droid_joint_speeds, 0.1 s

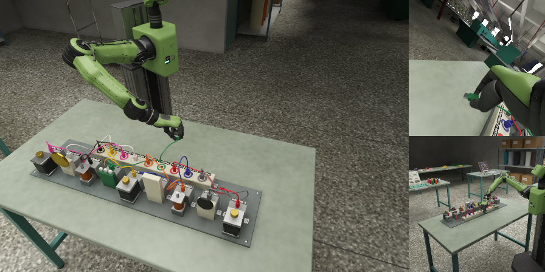R joints -30 117 105 23 85, 499 -317 97, 20 14 -97, 63 74 24, 4, tips 17 33 124, 16 59 125, 7 45 62, -10 43 56. Torso joints 559. Base. Camera 1111 -840 796, -50 56 -66, 75 66 -1

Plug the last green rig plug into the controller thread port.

[0.18, -0.19, 0.47, -1.15, -0.23, 1.00, 0.000, 0.000, 0.000, 0.000, 0.000, 0.000, 0.000, 0.000, 0.000, 0.000, 0.000, 0.000, -0.023, 0.000, 0.000, 0.00]
